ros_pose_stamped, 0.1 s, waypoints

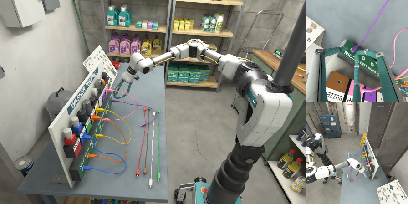R 759 -310 115, 46 16 -87, -33 95 0, 21, tips 0 -40 199, 4 2 198, -6 2 199. Base. Camera 394 642 783, 10 -81 -57, -99 -16 6
pose: {position: {x: 0.7589, y: -0.3103, z: 0.1149}, orientation: {x: -0.159, y: 0.954, z: 0.043, w: 0.248}}
gripper: {position: 0.0211}
thumb: {thumb_x: 0.0000, thumb_y: -0.0401, thumb_z: 0.1994}
index: {index_x: 0.0043, index_y: 0.0016, index_z: 0.1981}
middle: {middle_x: -0.0058, middle_y: 0.0020, middle_z: 0.1991}
base: {forward: 0.0000, left: 0.0000, turn_left: 0.000}

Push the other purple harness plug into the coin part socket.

pose: {position: {x: 0.6685, y: -0.3149, z: 0.1649}, orientation: {x: -0.212, y: 0.943, z: 0.067, w: 0.246}}
gripper: {position: 0.0171}
thumb: {thumb_x: 0.0000, thumb_y: -0.0400, thumb_z: 0.1995}
index: {index_x: 0.0018, index_y: 0.0007, index_z: 0.1972}
middle: {middle_x: -0.0031, middle_y: 0.0021, middle_z: 0.1983}
base: {forward: -0.0003, left: 0.0002, turn_left: 0.000}
